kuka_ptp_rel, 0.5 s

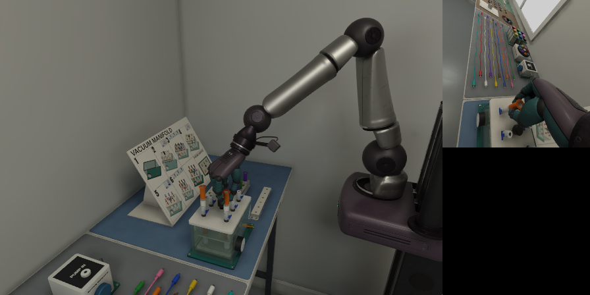R joints -7 18 29 109 22 23 -48, 430 308 201, 1 0 -100, 48 88 0, 3, tips 16 33 124, 16 58 126, 6 45 63, -10 43 56, -21 42 51. Torso joints 721. Base. Camera 112 912 643, 44 -81 -39, -88 -48 -1

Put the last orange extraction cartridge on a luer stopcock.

PTP_REL {A1 -0.16, A2 -1.36, A3 -0.32, A4 -0.92, A5 -0.33, A6 2.07, A7 1.03}
GRIP(19.3)
SET_thumb({thumb_x -1.5, thumb_y -13.0, thumb_z 1.1})
SET_index({index_x -1.6, index_y 16.8, index_z 0.3})
SET_middle({middle_x 0.1, middle_y -1.0, middle_z 6.1})
SET_ring({ring_x 0.6, ring_y -1.4, ring_z 5.1})
SET_little({little_x -0.5, little_y -2.0, little_z 4.0})
